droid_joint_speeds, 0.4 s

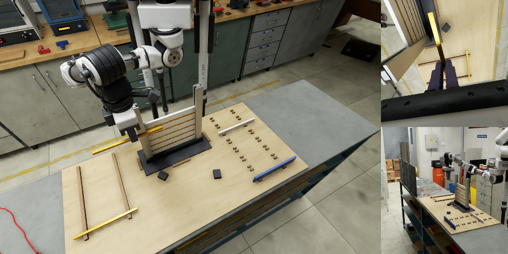R joints 55 93 -61 104 101 -116 -68, 694 -42 274, 0 1 -100, 86 50 1, 7. Torso joints 671. Base. Camera 1018 149 695, -66 -5 -75, -6 100 -2

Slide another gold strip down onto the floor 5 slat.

[-0.03, 0.32, 0.19, 0.20, 0.55, 0.01, 0.48, 1.00, 0.000, 0.000, 0.000, 0.000]
